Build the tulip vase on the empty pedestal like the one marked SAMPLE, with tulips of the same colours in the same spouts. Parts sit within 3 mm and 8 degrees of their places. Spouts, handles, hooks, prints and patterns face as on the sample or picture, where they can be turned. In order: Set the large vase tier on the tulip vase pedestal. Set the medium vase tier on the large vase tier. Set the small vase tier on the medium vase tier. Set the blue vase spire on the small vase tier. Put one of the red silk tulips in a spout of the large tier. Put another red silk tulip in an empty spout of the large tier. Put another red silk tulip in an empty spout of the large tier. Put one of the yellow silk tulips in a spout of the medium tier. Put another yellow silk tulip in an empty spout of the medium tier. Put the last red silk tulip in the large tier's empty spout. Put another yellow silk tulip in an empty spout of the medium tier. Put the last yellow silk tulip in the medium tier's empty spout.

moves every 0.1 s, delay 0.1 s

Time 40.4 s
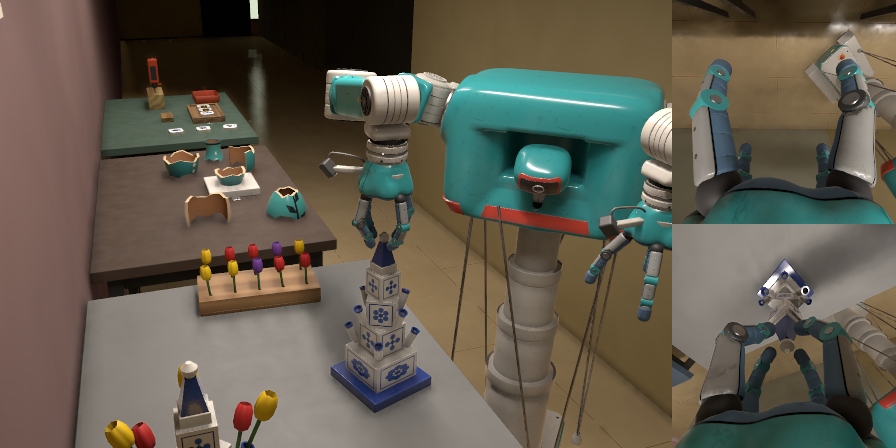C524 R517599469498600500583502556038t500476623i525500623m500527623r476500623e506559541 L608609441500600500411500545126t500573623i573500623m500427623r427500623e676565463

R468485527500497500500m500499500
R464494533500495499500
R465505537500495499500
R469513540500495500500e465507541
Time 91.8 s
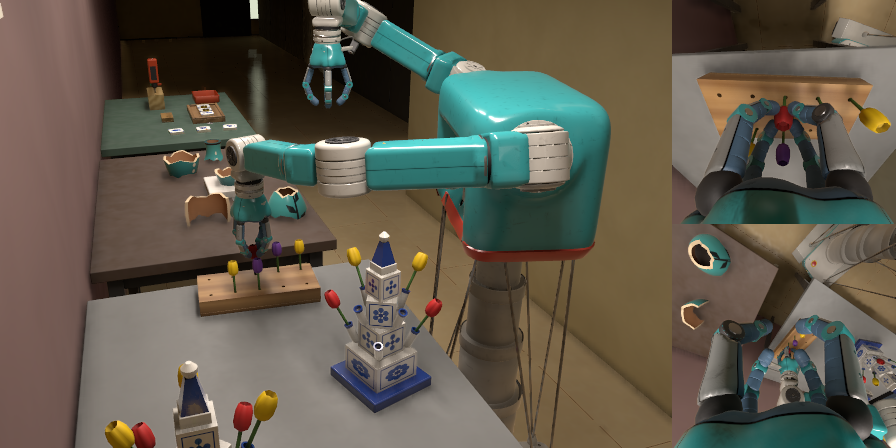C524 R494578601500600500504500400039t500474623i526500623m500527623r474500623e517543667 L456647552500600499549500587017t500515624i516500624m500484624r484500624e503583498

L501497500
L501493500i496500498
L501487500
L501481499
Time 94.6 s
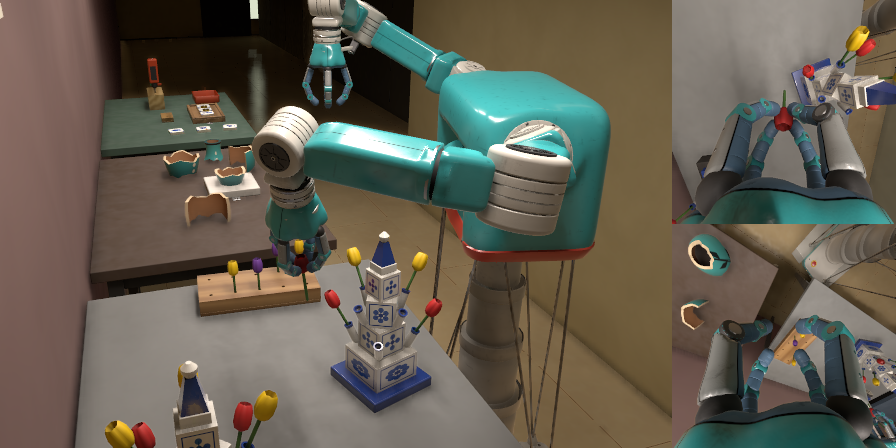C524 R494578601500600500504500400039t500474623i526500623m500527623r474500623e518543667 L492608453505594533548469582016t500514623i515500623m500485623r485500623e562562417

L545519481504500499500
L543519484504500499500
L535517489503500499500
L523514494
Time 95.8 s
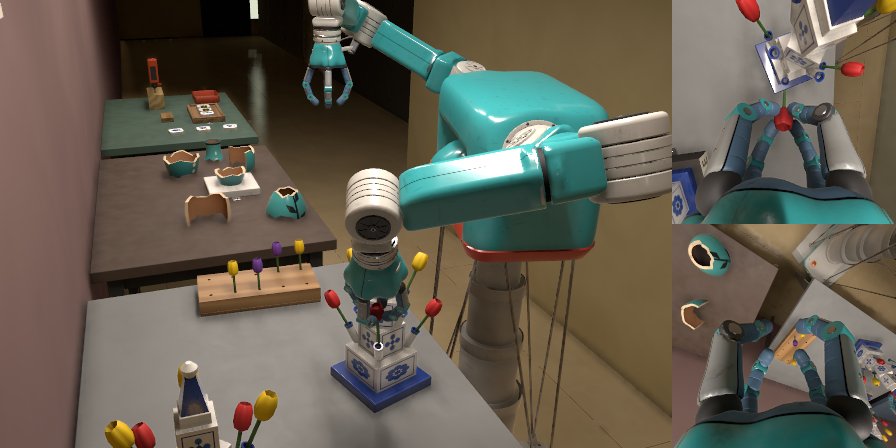C524 R495578601500600500504500400039t500474623i526500623m500527623r474500623e518543667 L514620445507592540548462579016t500514623i515500623m500485623r485500623e582554417

hold
hold
L500498500
hold
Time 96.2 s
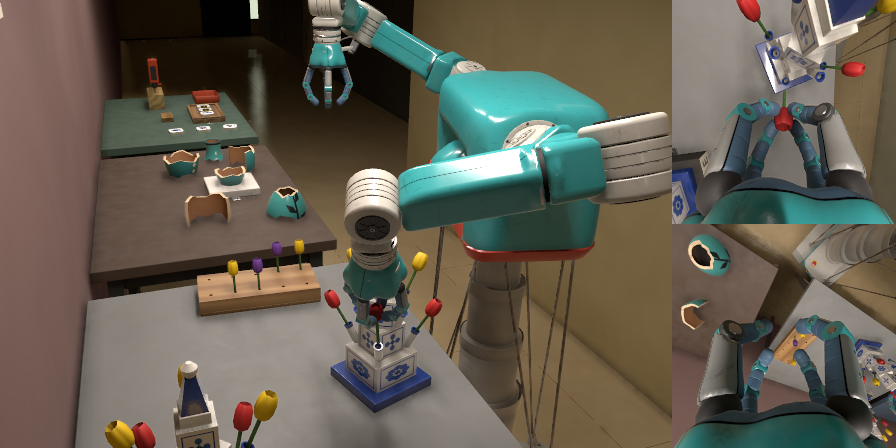C524 R495578601500600500504500400039t500474623i526500623m500527623r474500623e518543667 L514620445507592540548462579016t500514623i515500623m500485623r485500623e581554417

L501499501
L502502504501500501500
L503504508503499502500
L503506507
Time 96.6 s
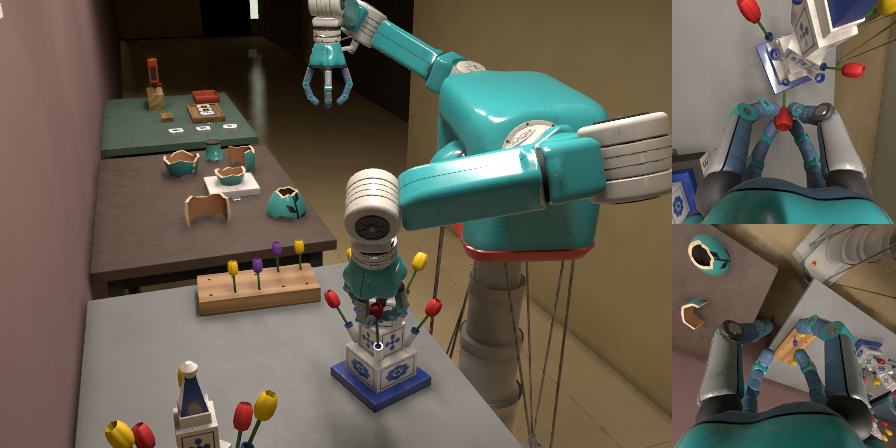C524 R494578601500600500504500400039t500474623i526500623m500527623r474500623e518543667 L514620446506591541548462579016t500514623i515500623m500485623r485500623e582554417

L503507505
L502509505
L501510505
L501511505
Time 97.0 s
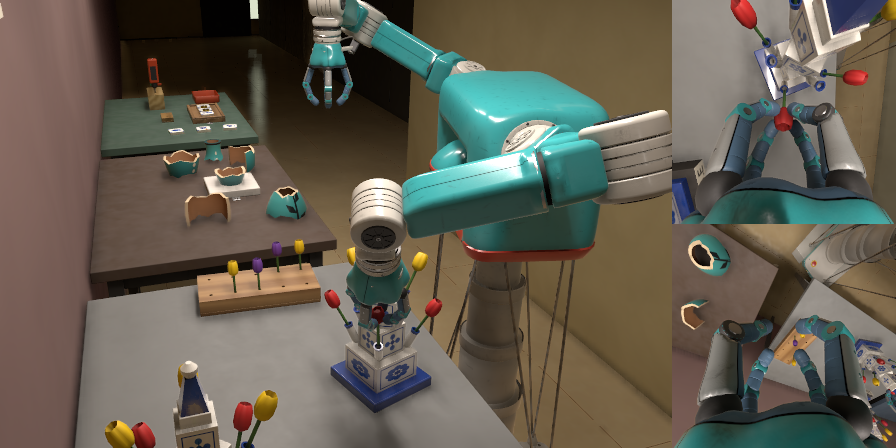C524 R495578601500600500504500400039t500474623i526500623m500527623r474500623e518543667 L515624448505591542548461579016t500514623i515500623m500485623r485500623e581554417

L502511505
L502510505
L501507504
L501503502
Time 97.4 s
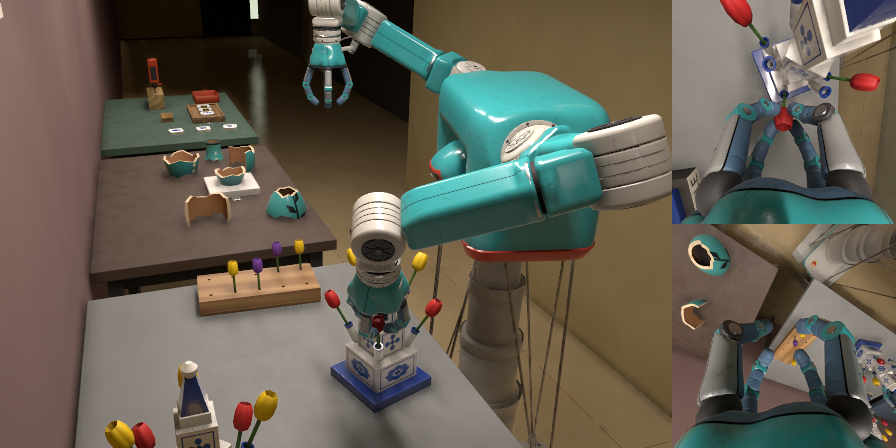C524 R495578601500600500504500400039t500474623i526500623m500527623r474500623e518543667 L515629450505590542548461579016t500514623i515500623m500485623r485500623e580555417

hold
L501499500
hold
Lt500498499i497501499m500502499r504501498
Lt500499500i499500500m500501500r501500500
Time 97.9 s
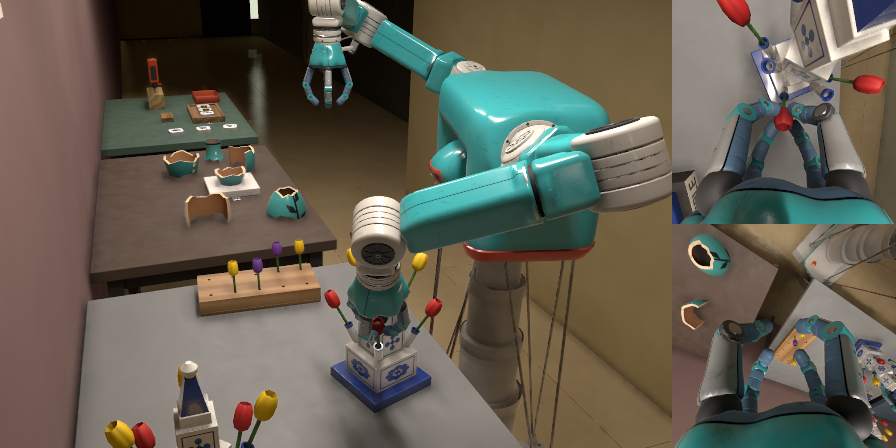C524 R495578601500600500504500400039t500474623i526500623m500527623r474500623e518543667 L516630451505590542548461579016t500514623i515500623m500484623r485500623e580556417

L501499500t500501500i501500500m500499500r499500500
Lt500502500i502500500m500498500r498500500
L501497500t500504500i503500500m500497500r497500500
L500492497t500505500i505500500m500496500r495500500
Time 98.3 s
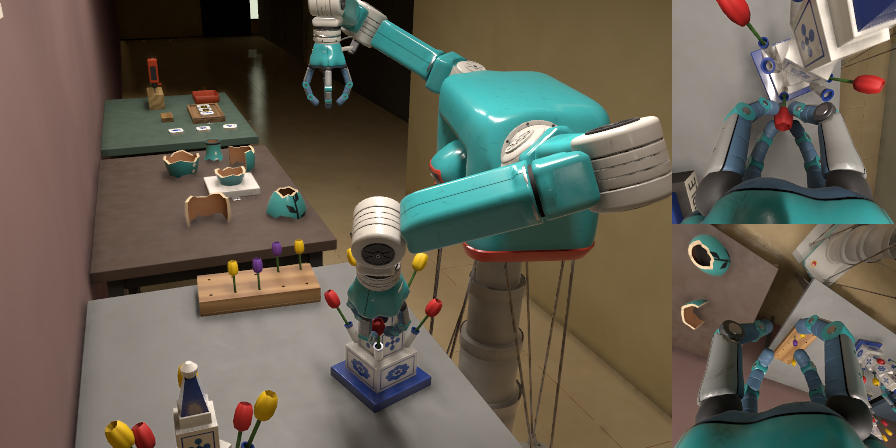C524 R495578601500600500504500400039t500474623i526500623m500527623r474500623e518543667 L516630451505590542548461579021t500517624i517500623m500482623r483500623e580555417

L499486495t500510500i509500500m500491500r491500500
L494482497499500500500
L488479503498500500500
L477480513497500501500
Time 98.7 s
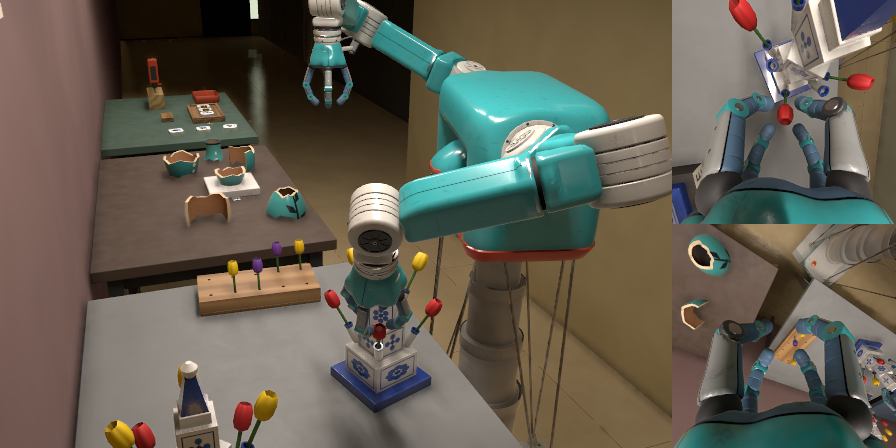C524 R495578601500600500504500400039t500474623i526500623m500527623r474500623e518543667 L513623450505591541548462579038t500526624i525500623m500475623r475500623e580555417

L468481523495500501500m500499500
L463484531494500500500e458516501
L462488535494500500500e453515505
L464493538494500501500
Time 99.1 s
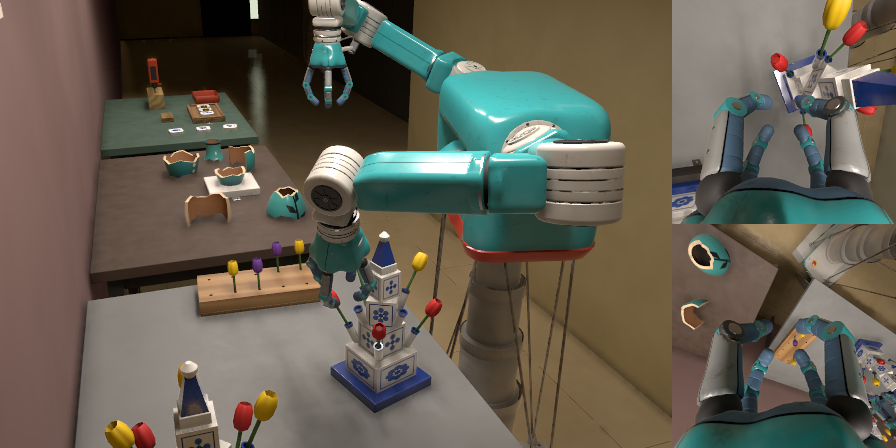C524 R494578601500600500504500400039t500474623i526500623m500527623r474500623e518543667 L498617462504594534548469582039t500527624i526500624m500474623r474500624e563562417

L467498539494500501500
L468502541494500501500
L469505543494500501500
L471508544494500501500
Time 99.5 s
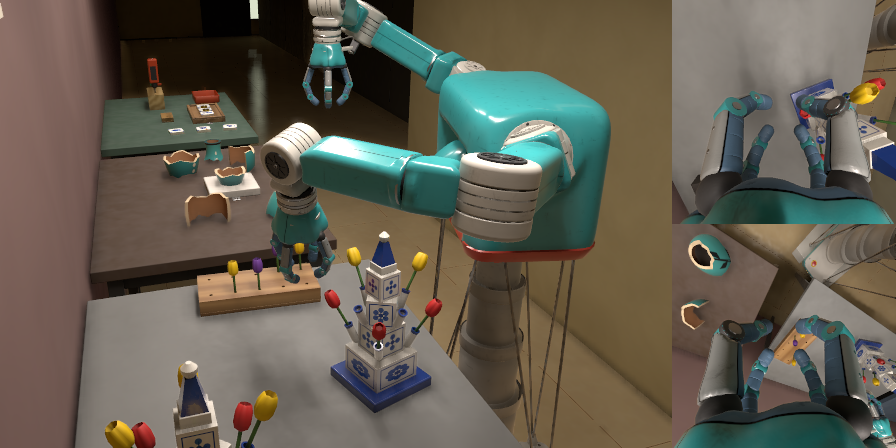C524 R494578601500600500504500400039t500474623i526500623m500527623r474500623e518543667 L483618479503597525548476584039t500527624i526500624m500474623r474500624e542568425

L472509544494500501500
L473510543495500501500
L474510543495500501500
L474511544494500502500e464503541
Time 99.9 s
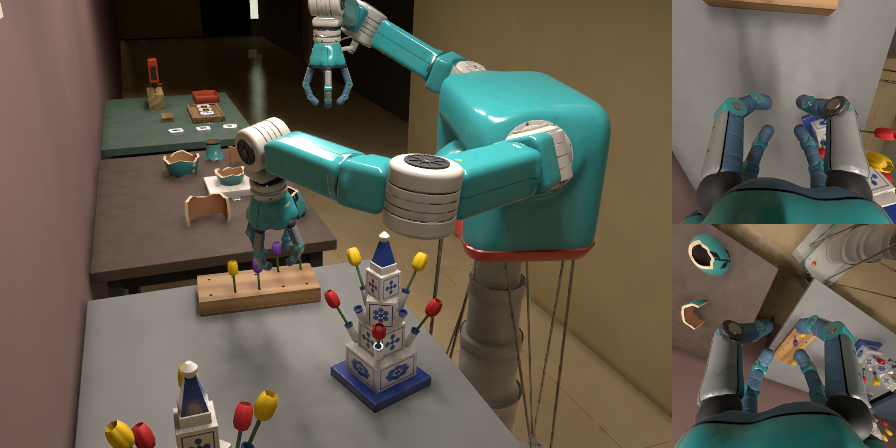C524 R494578601500600500504500400039t500474623i526500623m500527623r474500623e518543667 L471622497503598517548484586039t500527624i526500624m500474623r474500624e523573439

L473511544494501502500
L473510543494501501500
L473510543494500501500
L474511543494500501500
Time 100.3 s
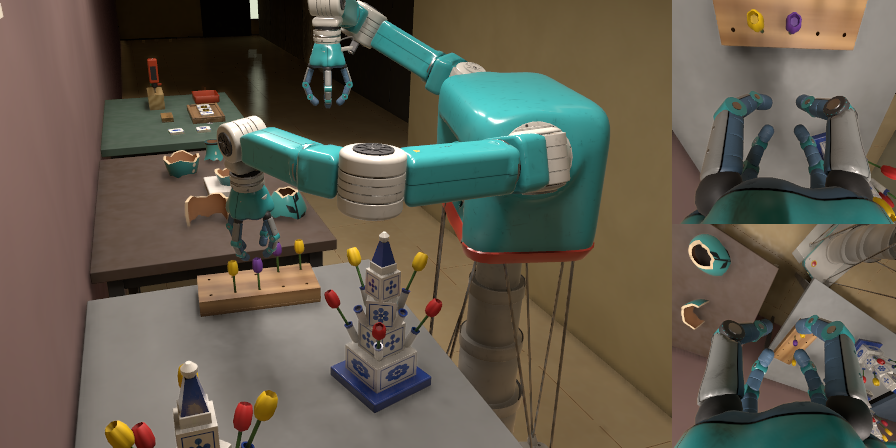C524 R494578601500600500504500400039t500474623i526500623m500527623r474500623e518544667 L459628516502600508549492587039t500527624i526500624m500474623r474500624e509574460

L474511543495500501500
L477514538495500502500
L482518531496500502500
L490518518
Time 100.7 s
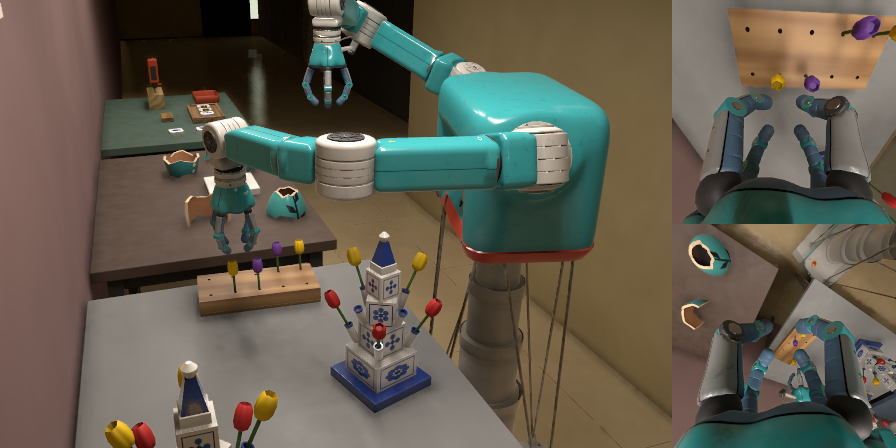C524 R494578601500600500504500400039t500474623i526500623m500527623r474500623e518544667 L449635532501600500549499587039t500527624i526500624m500474623r474500624e503577483

L496515506
L500508500
hold
hold
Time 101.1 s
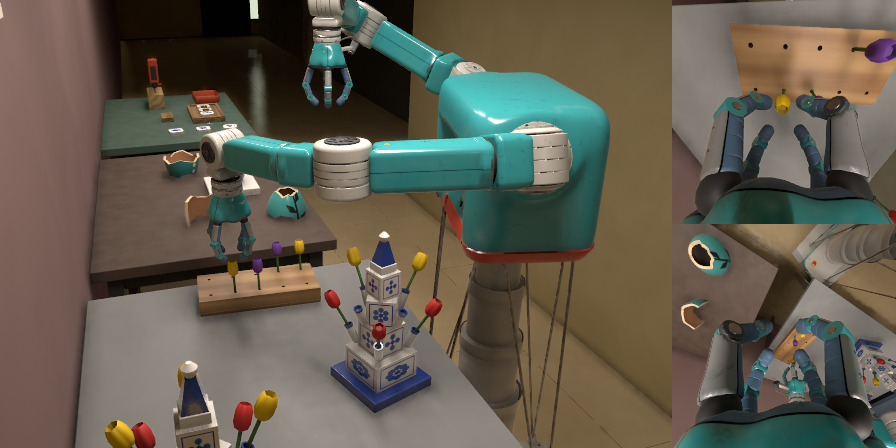C524 R494578601500600500504500400039t500474623i526500623m500527623r474500623e518544667 L448639534500600500549500587039t500527624i526500624m500474623r474500624e503580486

hold
hold
hold
hold
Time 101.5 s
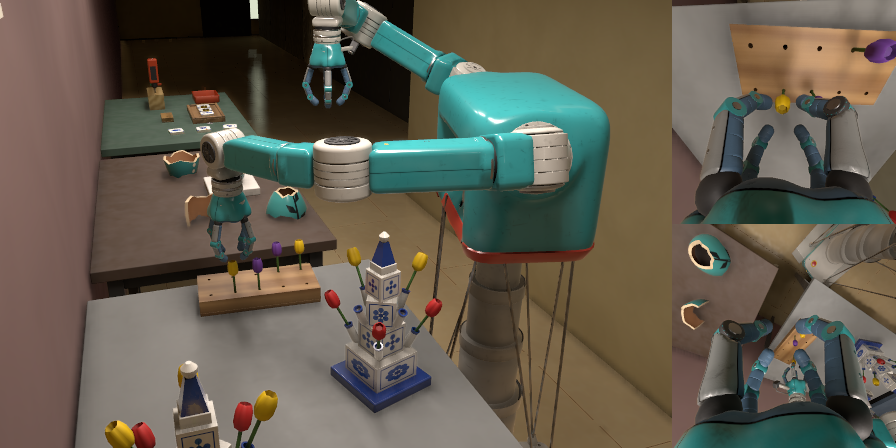C524 R494578601500600500504500400039t500474623i526500623m500527623r474500623e518544667 L448639533500600500549500587039t500527624i526500624m500474623r474500624e503580486

hold
hold
L500504499499500500500t500494500i494500500m500506500r506500500
L500510499
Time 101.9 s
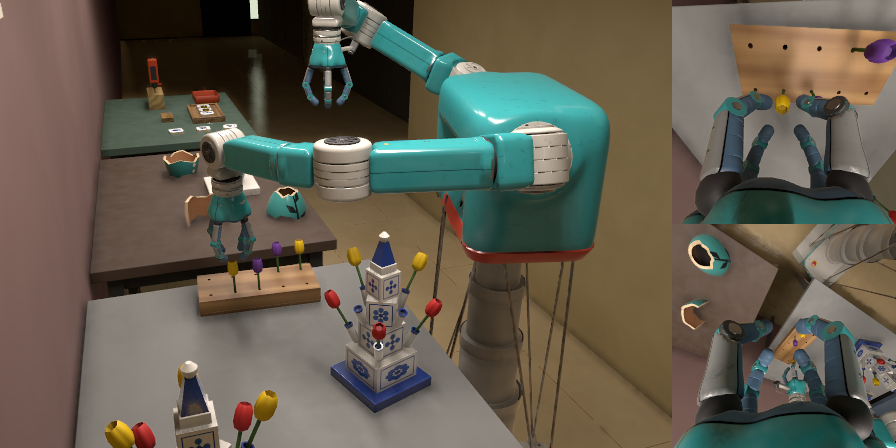C524 R494578601500600500504500400039t500474623i526500623m500527623r474500623e518544667 L448640533500600500549500587037t500525624i525500624m500475623r475500624e503580486

L500516499t500494500i494500500m500506500r506500500
L500517499t500494500i494500500m500506500r506500500
L501512499t500494500i494500500m500506500r506500500
L501504500t500494499i494500499m500506499r506500499
